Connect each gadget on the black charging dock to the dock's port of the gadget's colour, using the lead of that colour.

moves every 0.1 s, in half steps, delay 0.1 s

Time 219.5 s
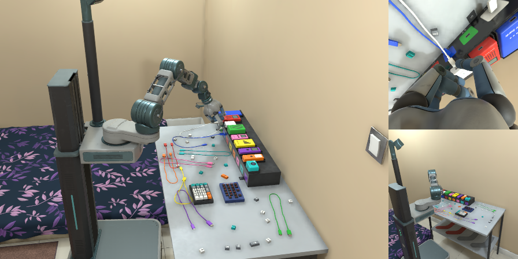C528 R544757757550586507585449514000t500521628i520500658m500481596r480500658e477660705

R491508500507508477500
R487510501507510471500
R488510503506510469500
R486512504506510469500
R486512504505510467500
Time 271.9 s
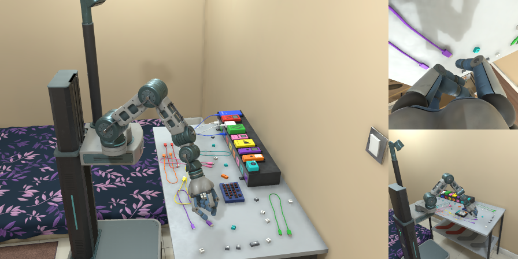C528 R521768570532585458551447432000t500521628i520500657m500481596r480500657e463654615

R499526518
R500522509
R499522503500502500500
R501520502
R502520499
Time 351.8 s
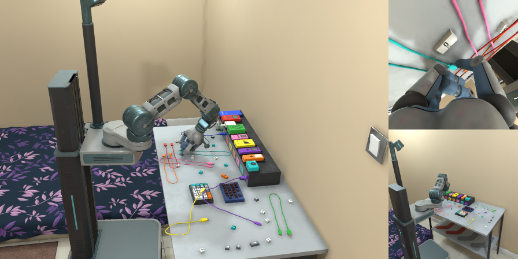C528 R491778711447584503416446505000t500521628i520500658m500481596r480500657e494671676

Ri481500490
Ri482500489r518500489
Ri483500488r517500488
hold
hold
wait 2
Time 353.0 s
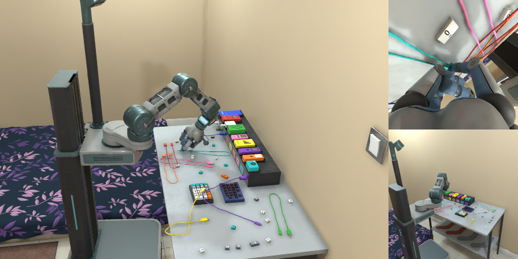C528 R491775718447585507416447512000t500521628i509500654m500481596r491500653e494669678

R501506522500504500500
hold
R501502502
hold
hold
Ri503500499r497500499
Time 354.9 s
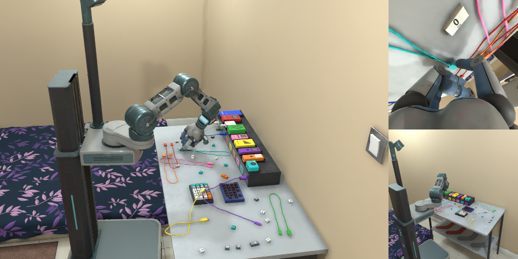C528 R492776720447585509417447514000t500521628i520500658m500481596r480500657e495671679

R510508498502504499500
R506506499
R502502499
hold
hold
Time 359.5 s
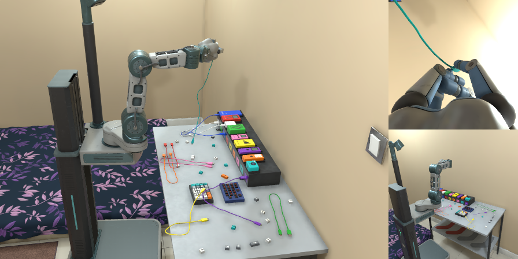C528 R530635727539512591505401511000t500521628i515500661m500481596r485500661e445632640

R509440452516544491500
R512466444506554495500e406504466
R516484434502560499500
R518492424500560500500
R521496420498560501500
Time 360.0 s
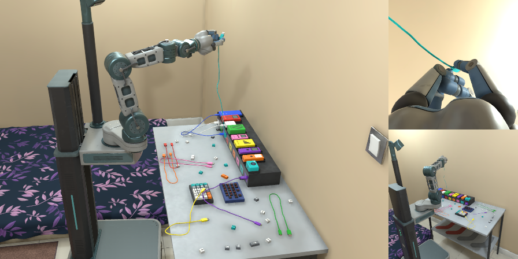C528 R534625711576502565502400501000t500521628i515500661m500481596r485500661e424634632

R524494421499560503500
R525496423499558503500
R526498427499556503500e586502492
R524500432499554503500
R520500436498550501500
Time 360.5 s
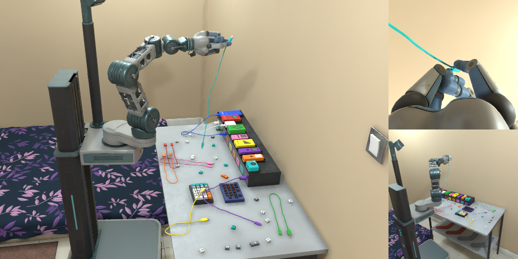C528 R541623690598503521503400500000t500521628i515500661m500481596r485500661e437637626

R518510443498538501500
R517524451498524501500
R516536453
R513544461500504500500
R508546470501502502500
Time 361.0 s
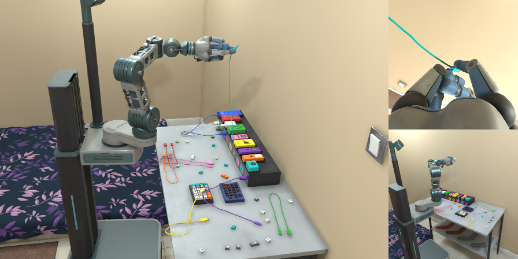C528 R545629677600503502503400500000t500521628i515500661m500481596r485500661e438636628

R505546478
R505532487
R502514495
hold
hold
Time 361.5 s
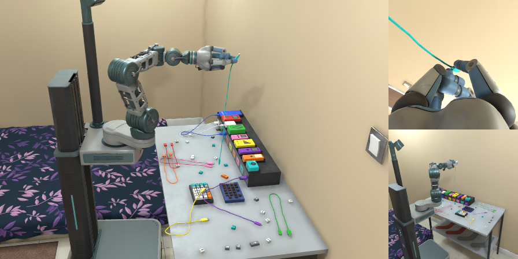C528 R546637673600504501504400499000t500521628i515500661m500481596r485500661e433637626

R500500500
R500502500
R496512500500500504500
R491522500499500507500
R489528500500500509500
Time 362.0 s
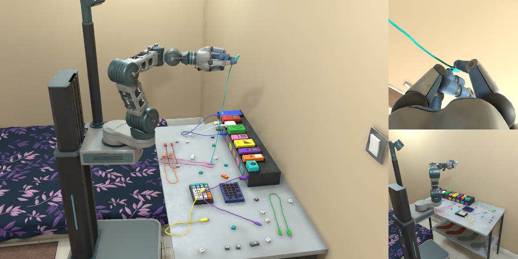C528 R545639673600507502507400500000t500521628i515500661m500481596r485500661e433637626

R489528500500500509500
R489528500500500511500
R490528498499500512500
R486536498500500515500
R483544497500500520500
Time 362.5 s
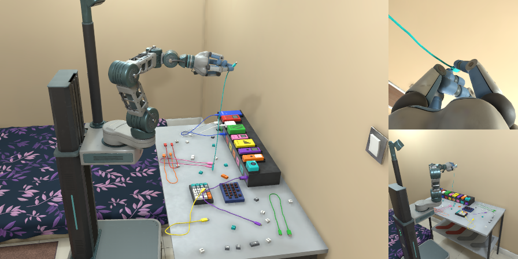C528 R542648673599517502517401500000t500521628i515500661m500481596r485500661e434638623

R480548496499500522500
R478552495499500522500
R477554493500500524500
R476554491499500527500
R471560489499498531500
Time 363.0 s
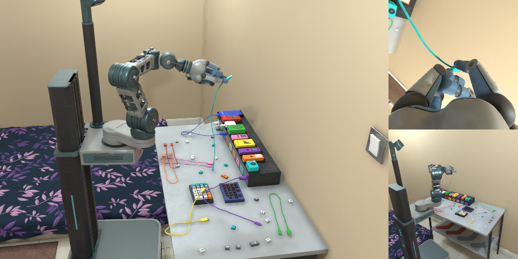C528 R536661671594535502535406500000t500521628i515500661m500481596r485500661e434639621

R467568484499498536500
R462576480498496540500
R458580480500496544500
R458582480498496545500
R460584481498494545500
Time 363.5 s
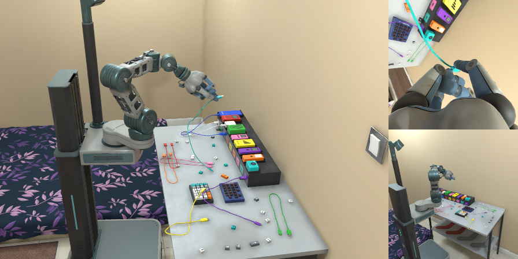C528 R525683666574568503567426503000t500521628i515500661m500481596r485500661e424640620

R468586482497494547500
R476590480497494547500
R488594483498494540500
R501596487500494529500
R510598489
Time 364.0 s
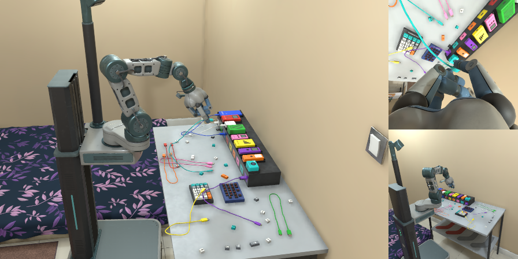C528 R519706662546589504588454508000t500521628i515500661m500481596r485500661e423635631

R518598492501494497500
R531594495500494491500e558490511
R540592495502496490500e576494514
R545592497502496490500e586504520
R548588500501494488500
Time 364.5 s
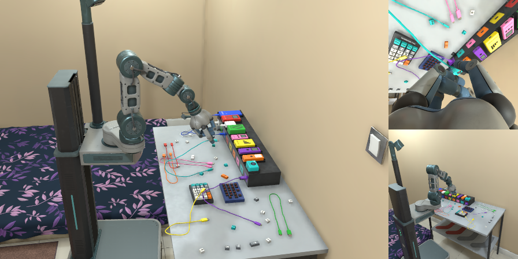C528 R528734660547588507587452511000t500521628i515500661m500481596r485500661e443632639

R549588502500494489500
R549588502500494491500
R550588504501496493500
R549586506500496496500
R548580509500496496500
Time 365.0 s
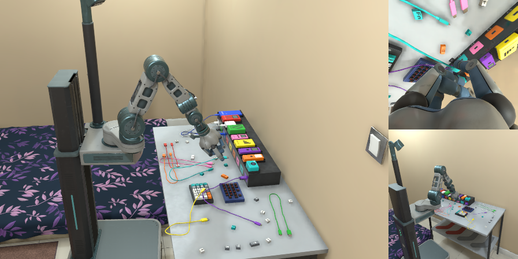C528 R540758660551585510584448514000t500521628i515500661m500481596r485500661e469641646

R545572508500496496500
R534554507498496496500
R524536505
R512516503
hold
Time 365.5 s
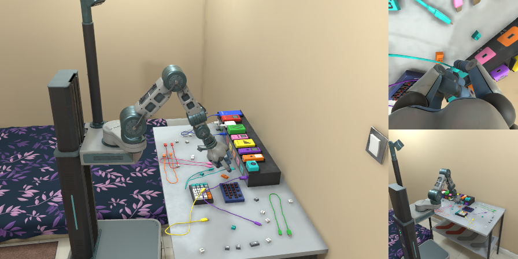C528 R548771662552585510583447516000t500521628i515500661m500481596r485500661e483651648

hold
hold
R500500500
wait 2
R510502502
R520502504
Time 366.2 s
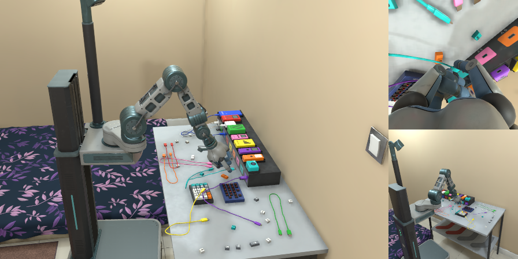C528 R549771662553584510583446516000t500521628i515500661m500481596r485500661e484651649

R523504507
R522502505
R520502504
R517502503
R514502502
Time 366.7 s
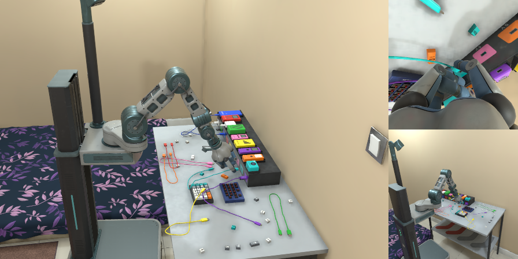C528 R554772663553584510583446516000t500521628i515500661m500481596r485500661e487653650

R512500501
R509500500
R507498501
R507498501
hold
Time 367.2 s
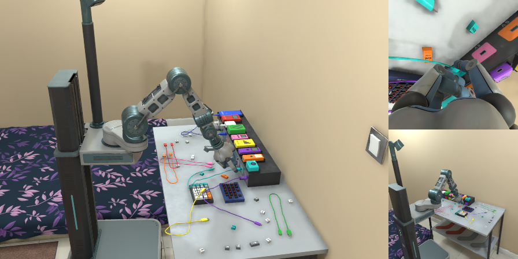C528 R556772663552585510583447516000t500521628i515500661m500481596r486500661e488654650

R505500502
hold
hold
R504502500501500493500
R504504500501500487500
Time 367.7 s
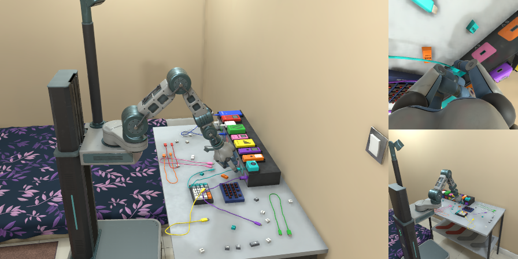C528 R556772663553584511582446516000t500521628i515500661m500481596r485500661e488654650

hold
R504500500501500497500
R509494500499500512500
R512490501495500524500
R510490502497500519500
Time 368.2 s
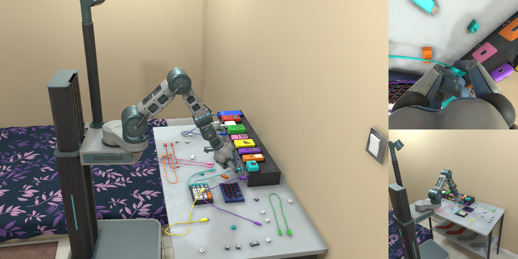C528 R556772663549587509585450517000t500521628i515500661m500481596r485500661e488654650

R508496503500500504500
R506502499501500488500
R504506500503502477500
R504506500503502481500
R505502502502500490500
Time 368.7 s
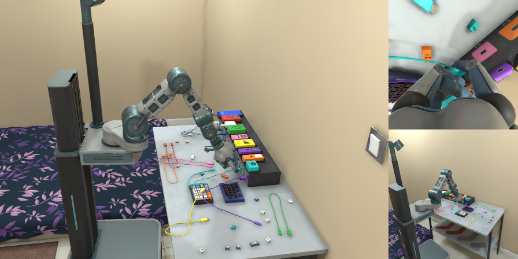C528 R556773663555583510582444516000t500521628i515500661m500481596r485500661e488654650

hold
hold
hold
R512496501498500510500
R513492501497500519500
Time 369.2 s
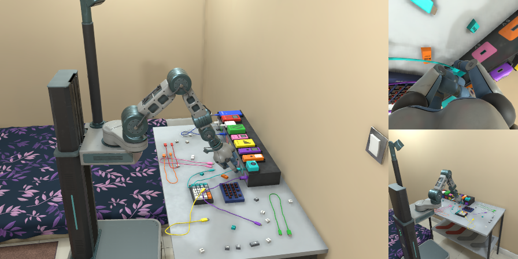C528 R556773663553584510583446516000t500521628i515500661m500481596r485500661e488654650

R514492502498500514500
R512496501499500503500
R509502500501500488500
R509506500504500479500
R509504500503500483500
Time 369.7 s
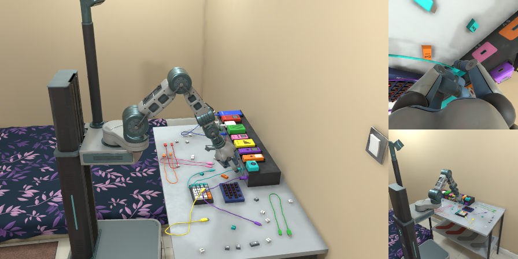C528 R556772663553584510583446517000t500521628i515500661m500481596r485500661e488654650

R510500502
R512496503499500503500
R514494502499500507500
hold
R512496503500502500500
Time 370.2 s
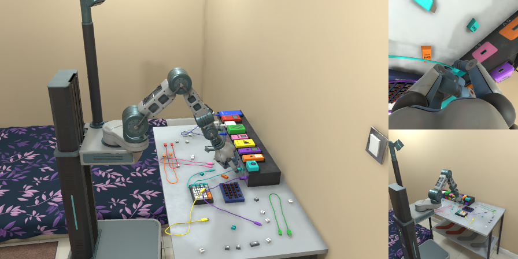C528 R557772663551585510584448517000t500521628i515500661m500481596r485500661e488654650

R512498503
R512498503499500498500
hold
R512498501
R507498501
R502498499
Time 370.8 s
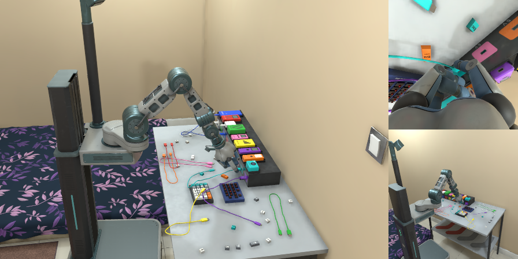C528 R557772663550586510584449517000t500521628i515500661m500481596r485500661e489654650

hold
R503500501
hold
hold
Ri504500500r496500500
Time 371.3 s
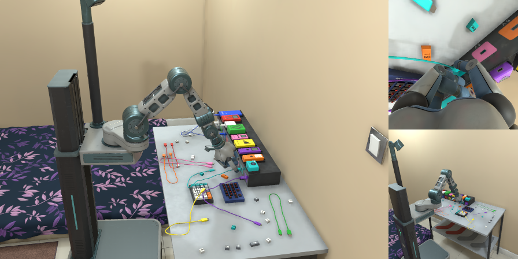C528 R556772663551585510584448517000t500521628i515500661m500481596r485500661e488654650

Ri506500500r494500500
Ri507500500r493500500
hold
Ri501500499r499500499
Ri499500498r501500498
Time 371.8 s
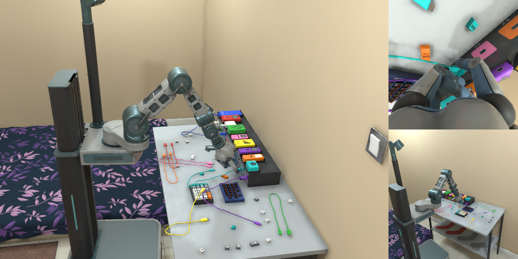C528 R557772663552585510584448517000t500521628i521500660m500481596r479500661e488654650

hold
Ri499500498r501500498
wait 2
R493502494502496499500
R487504491502492499500
R487508491502492499500
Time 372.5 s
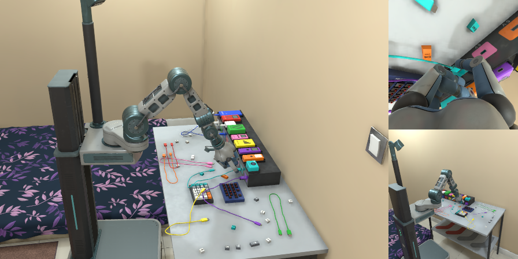C528 R555772662551585512583447519000t500521628i519500658m500481596r481500658e488654648

R494508496
R497506499500498500500
hold
Ri501500500
hold
Ri491500500r509500500
Ri491500500
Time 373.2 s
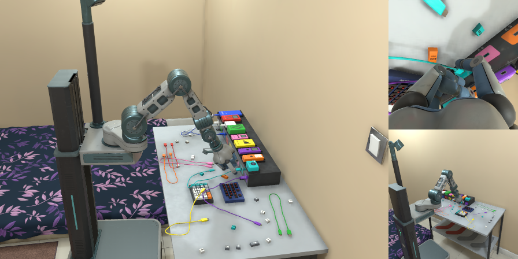C528 R554774662551585513582447520000t500521628i520500658m500481596r481500658e488654647

Rr509500499
Ri495500499r505500499
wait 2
Ri496500499r503500499
Ri494500499r504500499
Ri493500498r505500498
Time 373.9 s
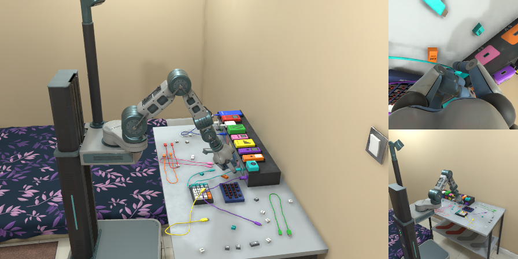C528 R554774662551585513582447520000t500521628i511500658m500481596r489500658e488654647

Ri492500498r506500498
Ri493500497r507500497
Ri493500496r508500496
hold
hold
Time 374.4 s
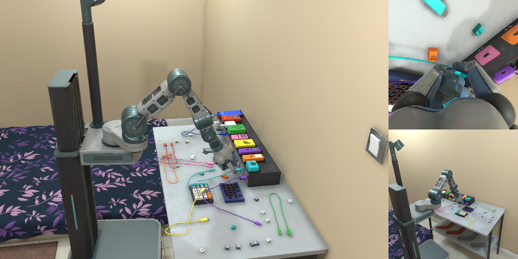C528 R554774662551585513582447520000t500521628i510500659m500481596r489500658e488654647

hold
R500498504500508500500
R500498511500516500500e495500522
R503498512e497502519
R509498505
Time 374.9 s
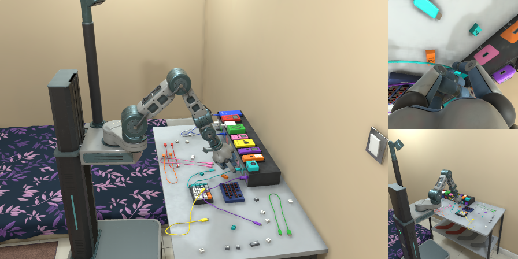C528 R554773663552585510584447515000t500521628i510500658m500481596r490500658e487654650

R513500501500502500500
R516498502
R520498504
R522498505i499500499r501500499
R524496505i499500498r502500498
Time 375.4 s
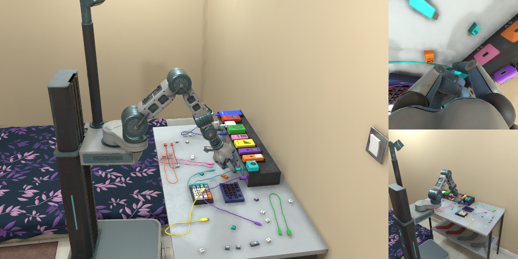C528 R555774663551586509585449514000t500521628i510500658m500481596r490500658e488655651

R526494504500500496500i499500497
Ri498500497r504500497
R524496505i497500498r504500498
Ri496500500r504500499
hold
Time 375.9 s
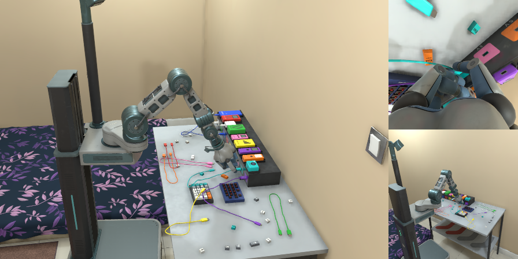C528 R556774663551586509585448514000t500521628i511500656m500481596r490500657e489655651

hold
R517496503
R520496504
R522494505
R523494507
hold
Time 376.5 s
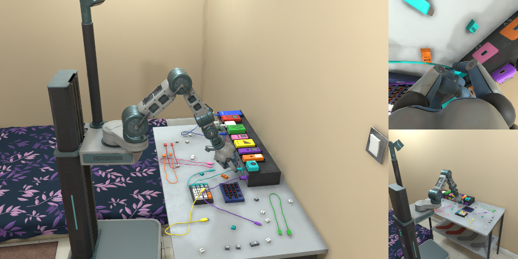C528 R556773664550586509585449514000t500521628i510500657m500481596r490500658e489655651

hold
R512498501
R502500499
R502500499
R502500499i499500500r501500500
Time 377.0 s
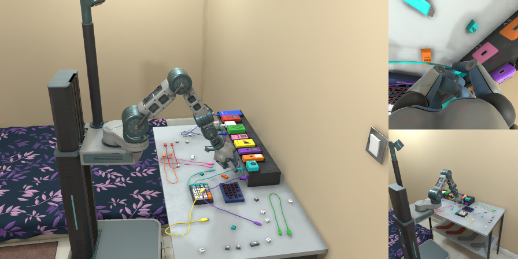C528 R556773664552585509584447514000t500521628i510500658m500481596r489500658e488655651

Ri498500499r502500499
Ri497500499r503500499
Ri509500500r491500500
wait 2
Ri509500500r491500500
Ri503500500r497500500
